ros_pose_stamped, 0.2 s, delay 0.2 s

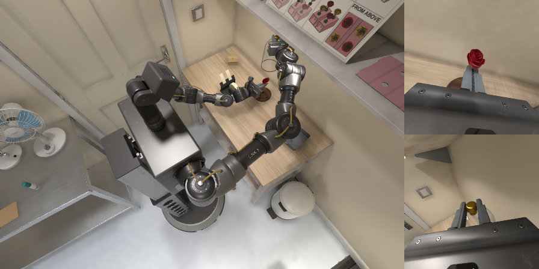R 761 169 444, 52 84 -18, 85 -53 0, 23. L 755 169 108, 97 4 -24, 4 -100 -1, 2. Base. Camera 51 -429 1139, 16 44 -88, 85 -52 -10
right_pose: {position: {x: 0.7610, y: 0.1689, z: 0.4439}, orientation: {x: -0.669, y: -0.374, z: -0.561, w: 0.313}}
right_gripper: {position: 0.0229}
left_pose: {position: {x: 0.7545, y: 0.1692, z: 0.1078}, orientation: {x: -0.787, y: -0.013, z: -0.616, w: 0.016}}
left_gripper: {position: 0.0023}
base: {forward: 0.0000, left: 0.0000, turn_left: 0.000}

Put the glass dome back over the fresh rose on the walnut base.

right_pose: {position: {x: 0.7605, y: 0.1690, z: 0.4447}, orientation: {x: -0.669, y: -0.373, z: -0.562, w: 0.313}}
right_gripper: {position: 0.0007}
left_pose: {position: {x: 0.7546, y: 0.1692, z: 0.1073}, orientation: {x: -0.787, y: -0.013, z: -0.616, w: 0.016}}
left_gripper: {position: 0.0343}
